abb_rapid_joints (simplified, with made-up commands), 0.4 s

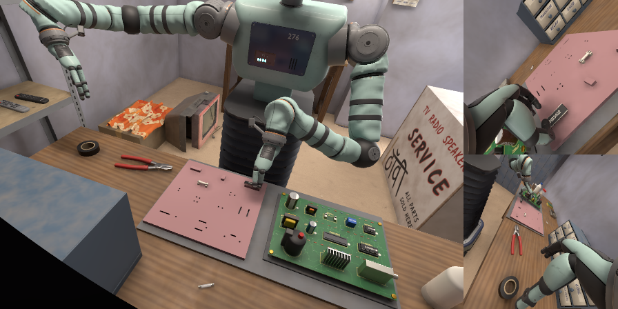R joints 2 80 18 88 144 -102 -31, 400 -500 201, -1 0 -100, 51 86 0, 81, tips 13 -10 103, 18 89 104, 3 90 105. L joints 34 24 -52 125 47 -129 111, 390 50 50, 0 0 -100, -100 0 0, 14, tips 14 -21 90, 14 -58 92, 5 -36 62. Torso joints 222. Camera 888 86 525, -76 -18 -62, -32 94 11
T_ROB_R: MoveAbsJ [2.4,80.3,18.0,88.0,144.0,-101.5,-30.9], v10, fine, tool0;
T_ROB_R: g_MoveTo 80.6;
T_ROB_R: Set_thumb [12.6,-10.4,103.3];
T_ROB_R: Set_index [17.8,89.0,104.3];
T_ROB_R: Set_middle [3.4,89.6,105.3];
T_ROB_L: MoveAbsJ [34.3,23.9,-52.5,125.1,47.4,-128.6,110.9], v10, fine, tool0;
T_ROB_L: g_MoveTo 13.7;
T_ROB_L: Set_thumb [14.1,-20.9,90.4];
T_ROB_L: Set_index [14.3,-57.8,91.7];
T_ROB_L: Set_middle [5.5,-36.5,61.9];
Set_torso [222.2];

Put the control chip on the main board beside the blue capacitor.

T_ROB_R: Set_thumb [12.6,-10.3,103.3];
T_ROB_L: MoveAbsJ [34.2,24.4,-53.1,124.6,46.5,-127.1,110.6], v20, fine, tool0;
T_ROB_L: Set_thumb [14.2,-21.1,90.4];
T_ROB_L: Set_index [13.9,-57.6,91.6];
T_ROB_L: Set_middle [5.4,-36.5,62.0];
